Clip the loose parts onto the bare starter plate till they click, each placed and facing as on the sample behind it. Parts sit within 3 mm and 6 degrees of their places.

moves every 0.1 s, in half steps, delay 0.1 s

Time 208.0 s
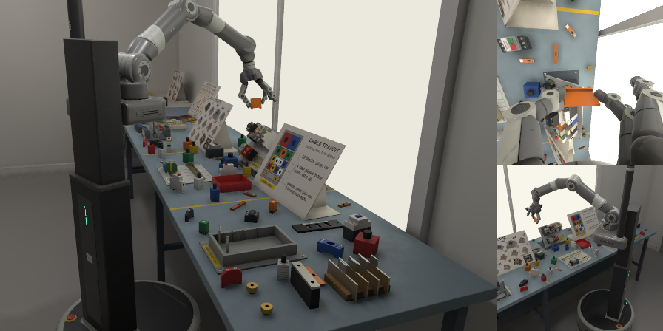C516 R507571783521597508593478529051t500462675i530597676m500536677r470595676e425465717

R486494374497520502500e468438454
R484500373498520504500
R487502371498522504500
R488502373497524502500
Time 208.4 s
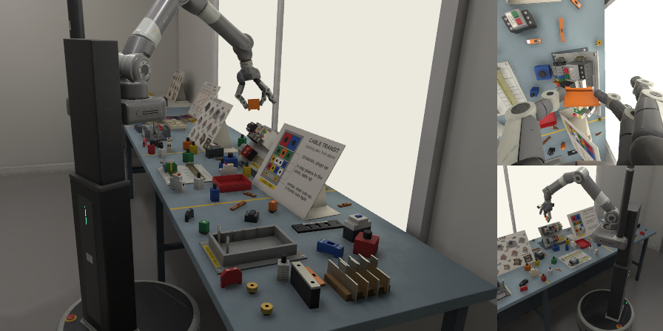C516 R503570755520598504597479514051t500462675i530597676m500536677r470595676e419452705

R488500375497524502500
R486500376498524504500
R486500374499524503500
R488500375498524501500
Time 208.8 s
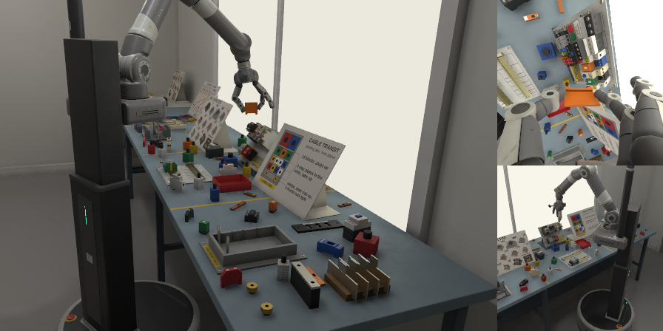C516 R500570728519598501598481496051t500462675i530597676m500536677r470595676e415443694

R488500375497524502500
R486500376498524504500
R488502375499526503500
R489500374499526503500
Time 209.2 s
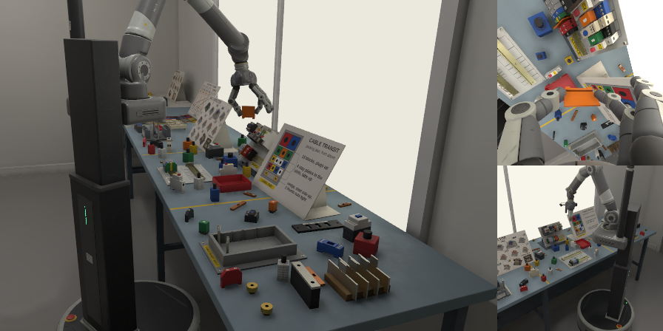C516 R497571700518598497596482477051t500462675i530597676m500536677r470595676e413438682

R488500375499524503500
R486500376498522501500
R486500376498522501500t500486507i500527481m500529514r500530481
R486500381499522503500t500485507i500525483
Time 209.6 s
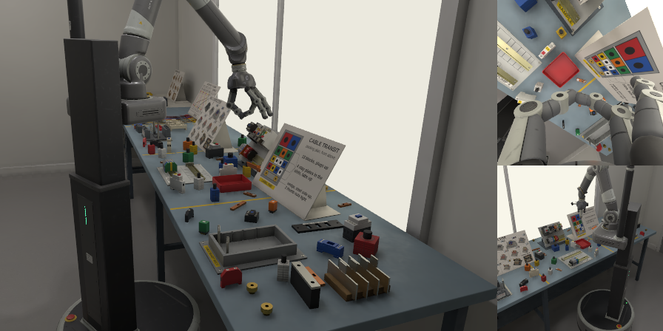C516 R494571672516599494590483461000t500483670i530603673m500502666r470602673e411434672

R493500425498514501500i500520486
Ri500508494
Ri500504497
hold
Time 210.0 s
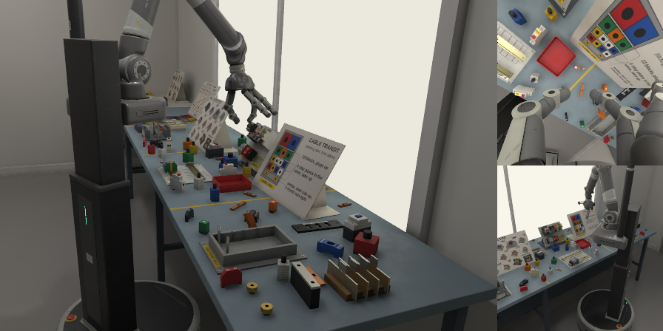C516 R493571662515599493588484455037t500469676i530624658m500528678r470624658e411434669

Ri500501499
hold
hold
hold
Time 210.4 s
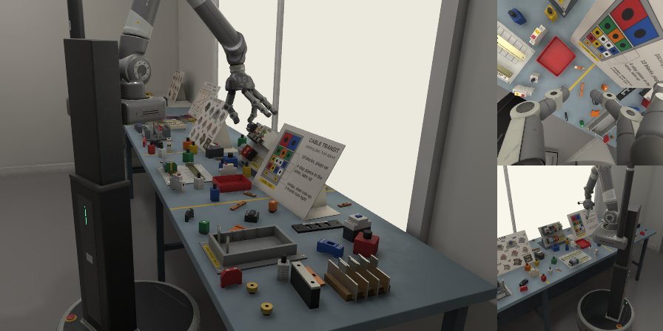C516 R493571662515599493588483455037t500469676i530625657m500529678r470624657e411434669

hold
R499500498
R499500491500504500500t500493500m500507500
R501500473500514500500t500485500m500516500
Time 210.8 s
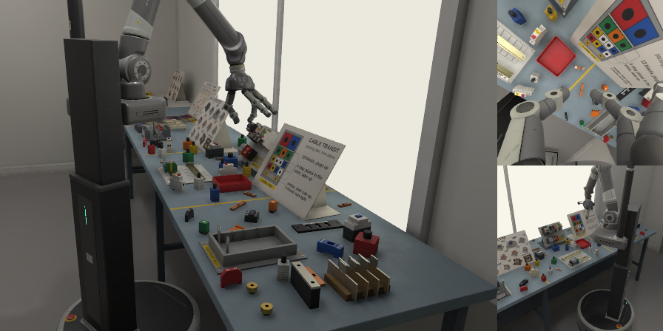C516 R493571661515599493587483454039t500468676i530625657m500530678r470624657e411434669

R504500449501530502500t500484500m500516500
R505500426503548501500
R505500415503562501500
R505500412504572502500
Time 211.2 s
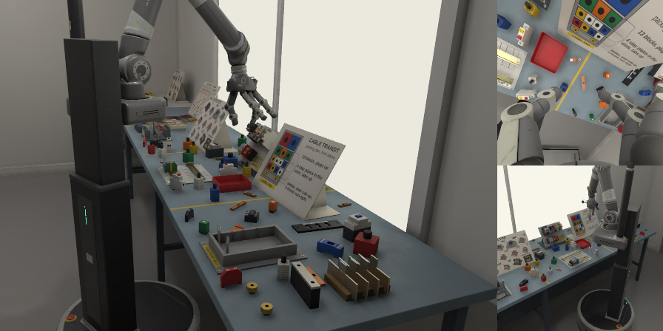C516 R494570646511599490567485427069t500453676i530625657m500545678r470624657e415435670

R506500416504576502500
R506500421503576501500
R504500425502576499500
R502500428502576499500
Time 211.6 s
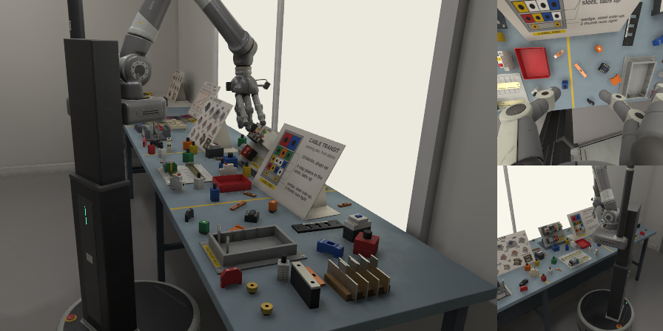C516 R495571628504599489514488402070t500452676i530625657m500546678r470624657e425439673

R503500430502576499500
R504500432502576499500
R504500432502576499500
R504500432503576498500
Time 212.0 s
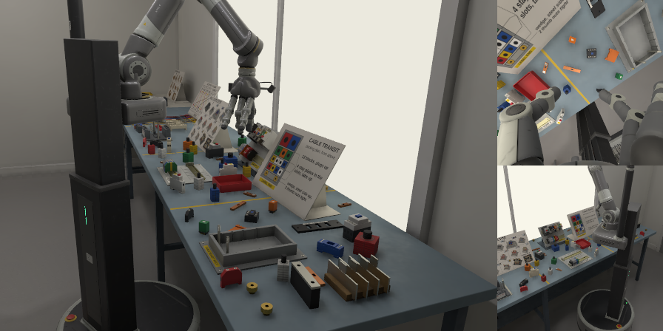C516 R495570611497600491449491415070t500452676i530625657m500546678r470624657e437446676

R504500432502576496500
R504502432501576497500
R501504431501576497500
R503510430499574496500
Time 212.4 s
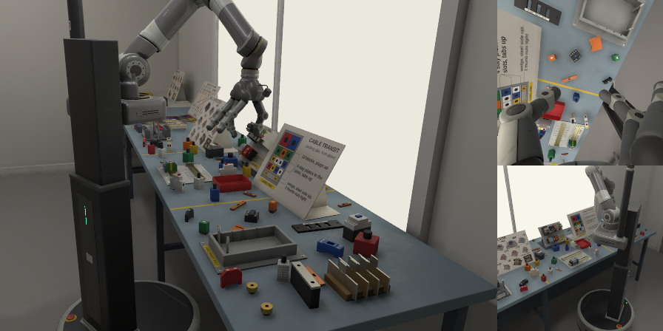C516 R496571598495600494412493452070t500452676i530625657m500546678r470624657e450455674

R504518427499574496500
R502528428498576497500
R503540430498576497500
R504558435498576497500
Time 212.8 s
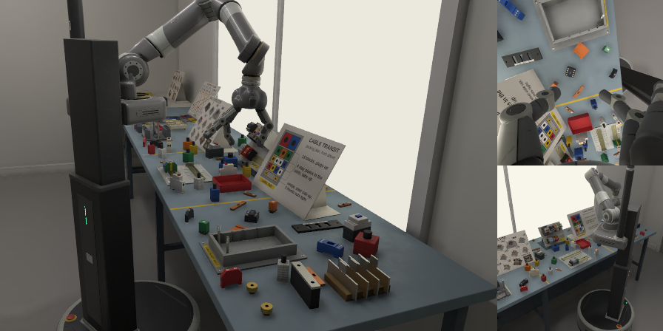C516 R497579580495600497402495517070t500452676i530625657m500546678r470624657e465469668

R502576443498570497500
R501600456498558497500
R501616473496540498500
R499622488496518498500
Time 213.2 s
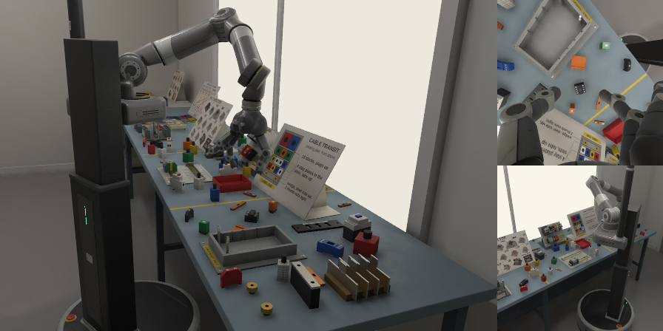C516 R497599572494600498415496553070t500452676i530625657m500546678r470624657e477489660

R499620498
R498612501
R499596503
R499570503
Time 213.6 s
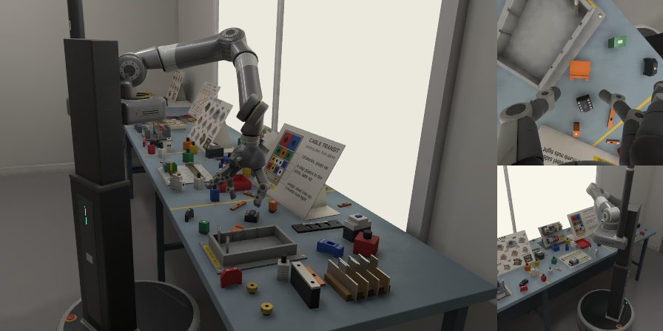C516 R497623571495600497416497554070t500452676i530625657m500546678r470624657e483505656

R499542503
R499518503
hold
hold
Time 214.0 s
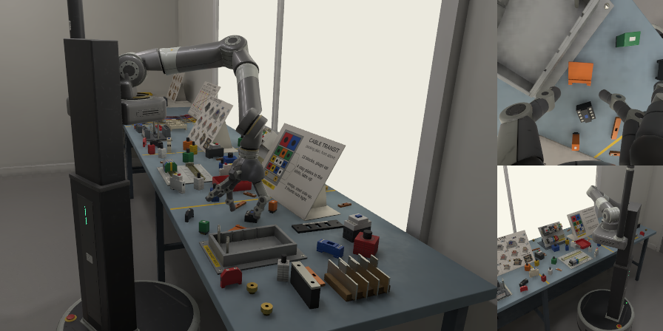C516 R497629571495600497416498554070t500452676i530625657m500546678r470624657e483508656

R500498500
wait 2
R497518499500502500500t500502500m500498500
R494540499t500505499i500498502m500492499r500499500
R494548499500502500500t500502500i500500501m500498500r500500499
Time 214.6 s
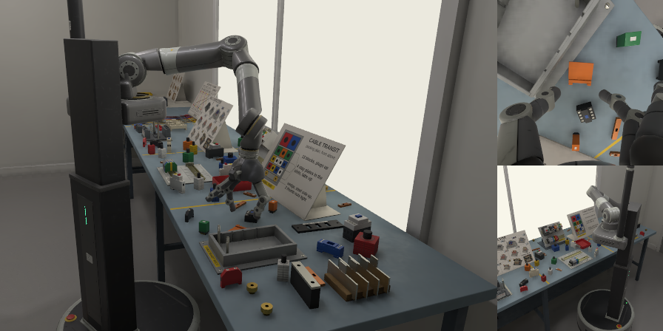C516 R497633571495600497416498554067t500453676i530625657m500543678r470624658e484511655

R497546499t500508499i500497503m500489499r500499501
R498538501t500500501i500500499m500502501r500502499
R500528500
R500514500i500503497
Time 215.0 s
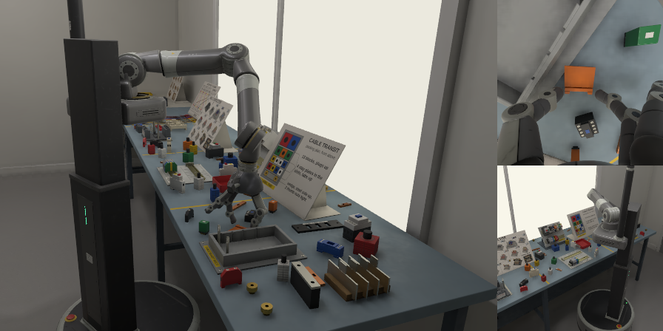C516 R496641571495600497416498555059t500457676i530622660m500539678r470625657e485517653

R500504500t500498500i500503497
Rt500497500i500503497
Rt500496500i500503497
Ri500503497
Rt500496500i500503497
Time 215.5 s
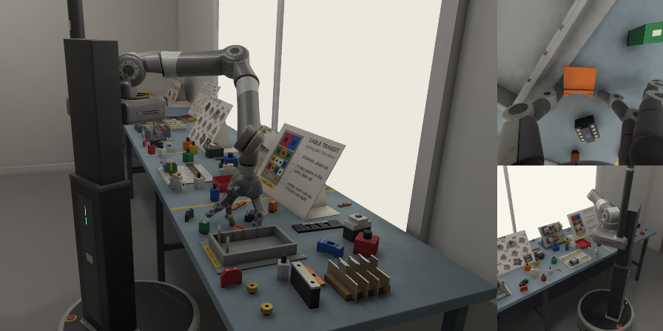C516 R496642571495600497416498555063t500456676i530618663m500543678r470624658e485517653

Rt500495500
Ri500506494
Rt500502501m500496500
Rt500504501m500495500
Rm500495500
Rt500505500m500495500
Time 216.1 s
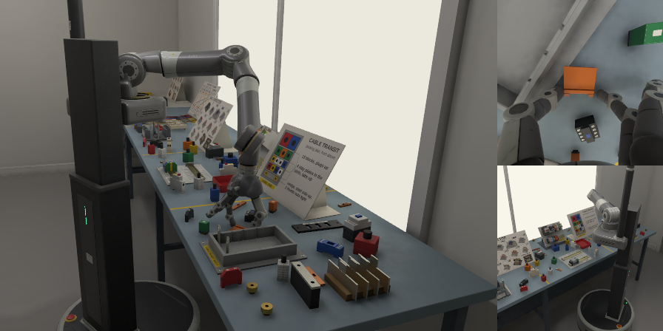C516 R497642571496600497416498555057t500458676i530619662m500539678r470624658e485517653

Rt500505500m500495500
Rt500501500m500499500
Rt500505499i500505496m500493498r500499500
Rt500509498i500501499m500486497r500496504
Rt500513497i500496503m500482495r500492506
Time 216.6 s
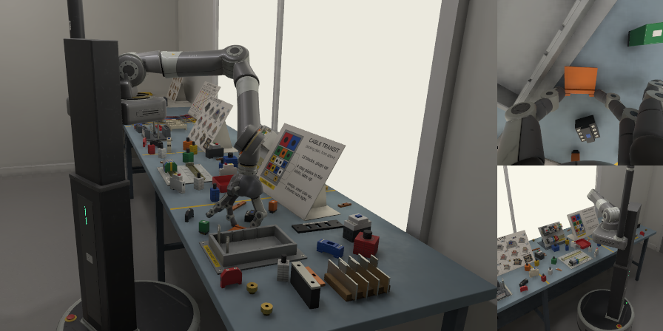C516 R496642571496600497416498555051t500461676i530620661m500535678r470620661e485517653

Ri500492506r500492506
Rt500513497i500494505m500482495r500492506
Ri500497502r500492505
Ri500499501m500482496r500492505
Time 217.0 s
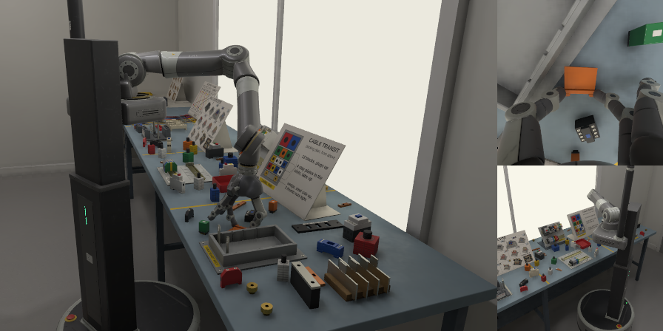C516 R496642571495600497416498555050t500461676i530610669m500535678r470611668e485517653

R500496500r500492505
R500480500i500497502r500492505
R501458502
R500430510500496500500
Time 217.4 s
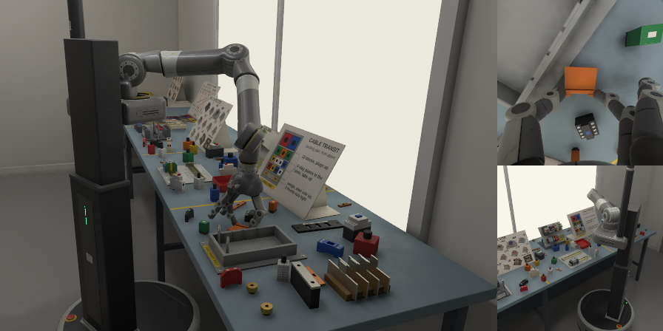C516 R496638571495600497416498555050t500462676i530607671m500535678r470601674e484513654

R499408523500486500500
R497410553503470501500
R496426583503456501500
R494454605501444502500
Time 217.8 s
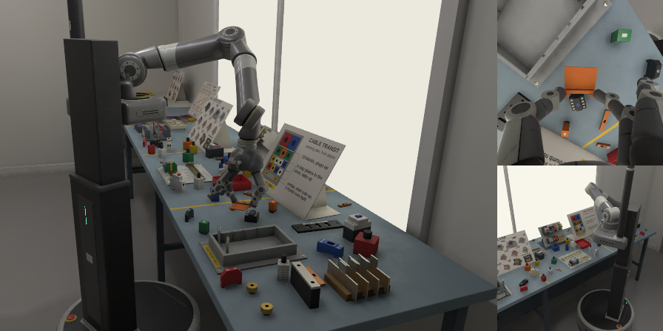C516 R496619582497600497407498536049t500462675i530607671m500535678r470600675e479495665

R494480618501436502500
R493496621503430501500
R492500619504428502500
R493500614502426503500
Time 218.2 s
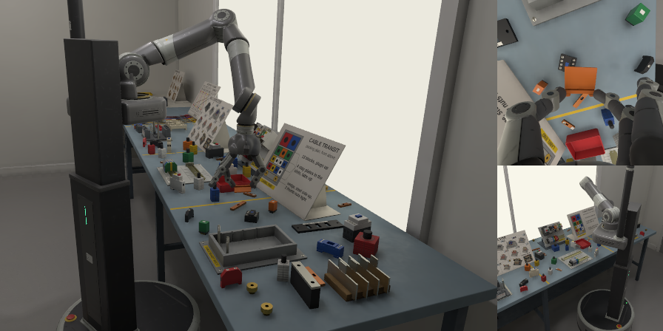C516 R494617609498600496401498484049t500462675i530607671m500535678r470600675e469482680

R493500611501426502500
R493500607504426502500
R492500602504426502500t500512497m500483495
R490500599502426503500t500495502i500514489m500512503r500521486
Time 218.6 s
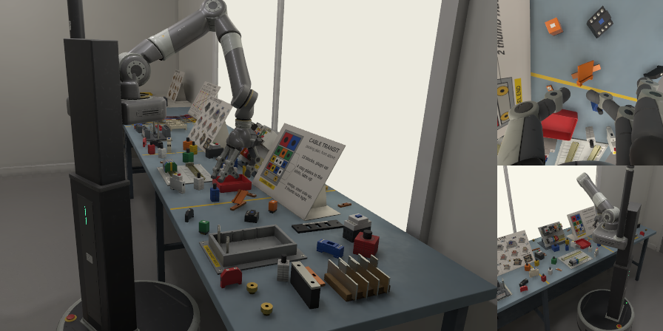C516 R493617632499600497427497432022t500473673i530607671m500518674r470600675e459472689

R489500594501430502500
R495500559503456501500
Ri500509493r500507494
R501500497r500505495
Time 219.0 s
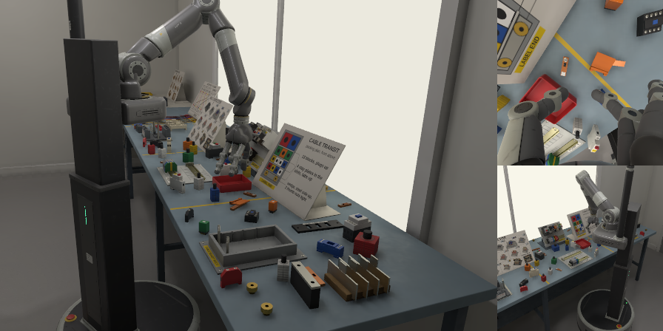C516 R491617646500600497455497411043t500466676i530621660m500532678r470620661e454468692

Rr500505496
hold
R500500500500500500500 B498500500
B490500500
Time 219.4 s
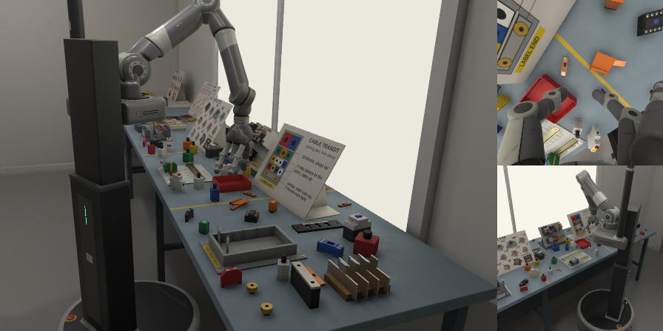C516 R491617645499600497454497411044t500465676i530625657m500533678r470624657e454468691

B476500500
B461500500
B451500501
B445500501
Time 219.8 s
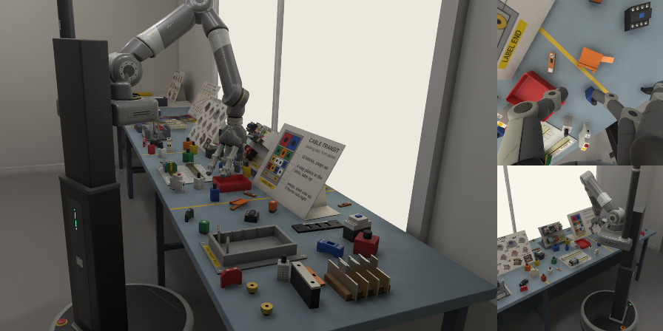C516 R481617634499600497454497411044t500465676i530625657m500533678r470625657e444468680

B445500501
B448500501
B456500500
B467500500
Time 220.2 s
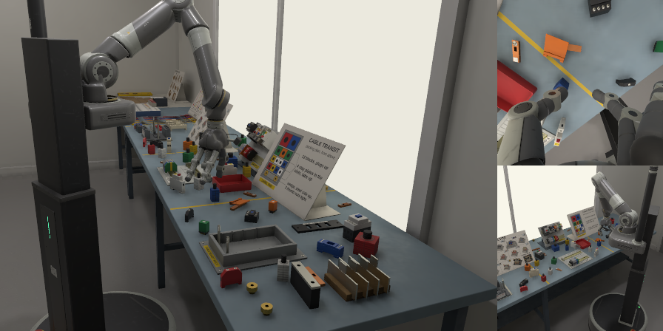C516 R465616617500600498454498411044t500465676i530625657m500533678r470625657e428468663

B481500500
hold
hold
hold
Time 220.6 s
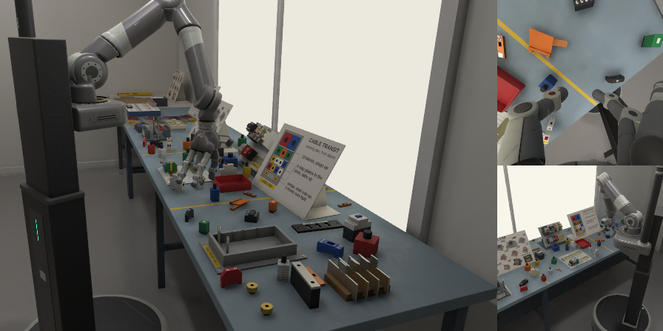C516 R463617614499600498454498411044t500465676i530625657m500533678r470625657e425467659

hold
hold
hold
hold
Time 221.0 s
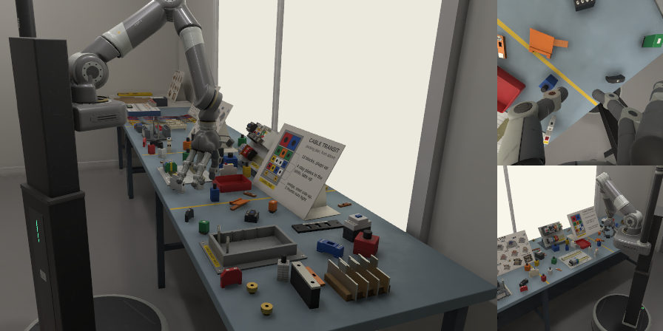C516 R462617613499600498454497411044t500465676i530625657m500533678r470625657e425468659

R520500508503504505500t500492500m500508500
R542500515508508512500t500486500m500514500
R565502524514512524500e545542481
R579502526520518533500e564556456
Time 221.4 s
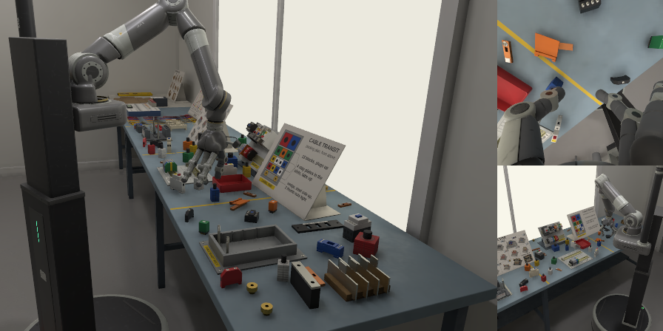C516 R471617617490599504450498414065t500455676i530625657m500544678r470625657e430474659

R580504521524522535500
R572514521524520532500
R566520523526520531500
R561532522526520528500
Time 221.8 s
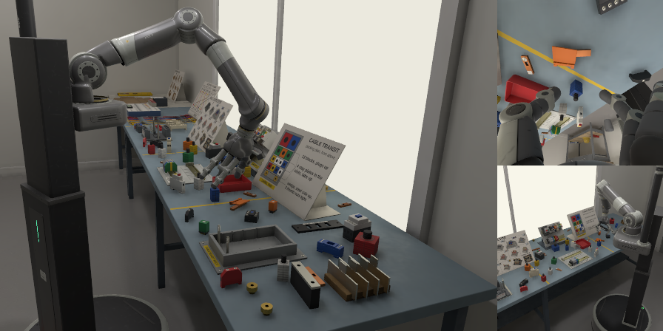C516 R486619623467591523437497422071t500452676i530625657m500546678r470625657e446491646

R549560515524516520500
R533578509517512515500
R516568506
R504544502504502499500
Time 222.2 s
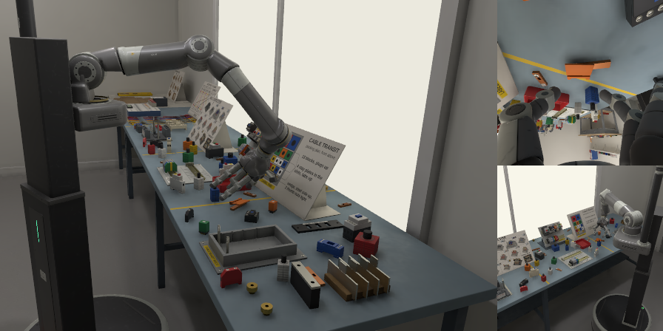C516 R494633625458583537431497428071t500452676i530625657m500546678r470625657e454513634

R498520501
hold
hold
hold
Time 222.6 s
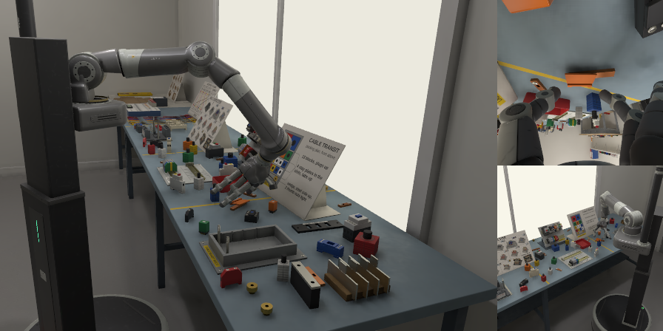C516 R494635625459583538431498428071t500452676i530625657m500546678r470625657e455515633

hold
R498512501498502497500t500501500m500499500
R497526502497502495500t500505500i500498501m500492500r500497502
R496528501t500501500i500500499m500498500r500499500
R497526499499500498500t500507499i500498501m500491499r500498502
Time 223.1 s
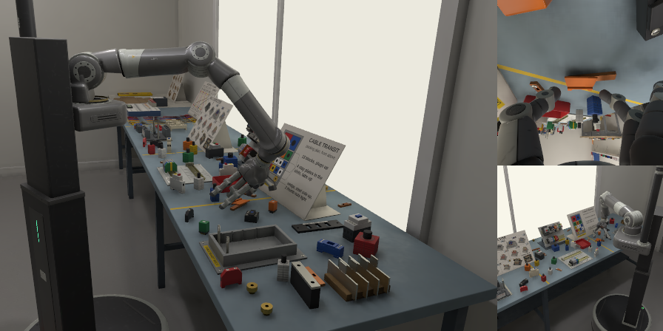C516 R493639626461584537430499429066t500454676i530623658m500543678r470623658e455516634

R500522500t500499500i500502499m500502500r500502498
R498516501
R498508501
hold
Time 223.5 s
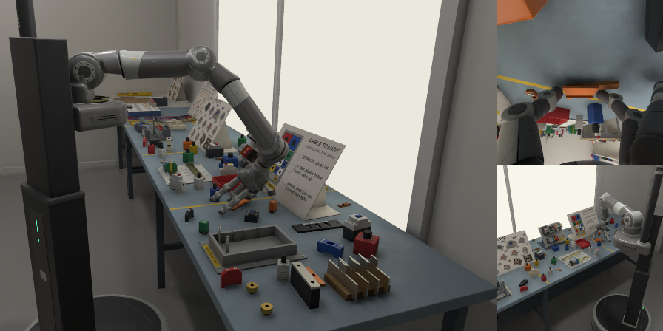C516 R493643626462585537430500429064t500456675i530625656m500543678r470624657e455518634

Rt500497501
hold
Rt500496501
Rm500501500
Rt500495501
hold
R498506501497500499500t500495501
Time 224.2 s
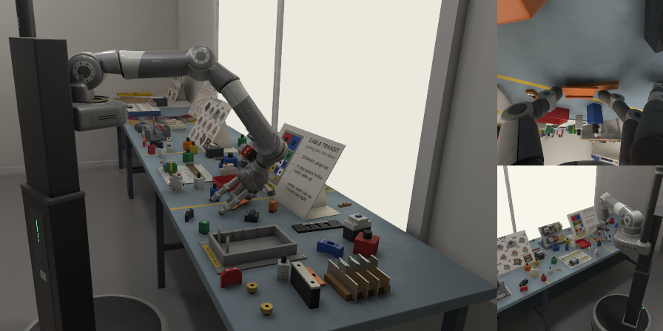C516 R493643625462585537430500429066t500455676i530625657m500544678r470624657e455518634

R498504501498500494500t500494501
R498500501502502489500
Rt500498500
R498502501501500497500t500502499m500499501
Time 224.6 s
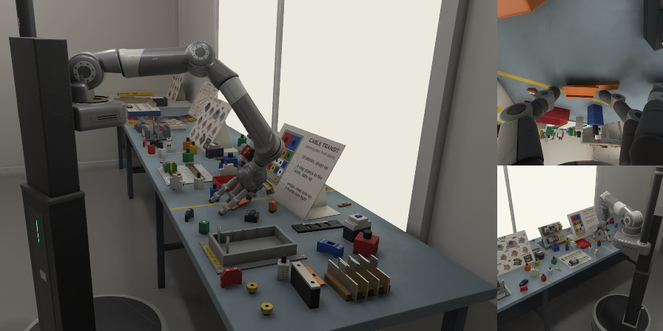C516 R493642625467586538429504429072t500450677i530625657m500545677r470624656e454514634

Rt500503499
hold
Rm500499501
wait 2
R500504500502500503500t500508500m500492500
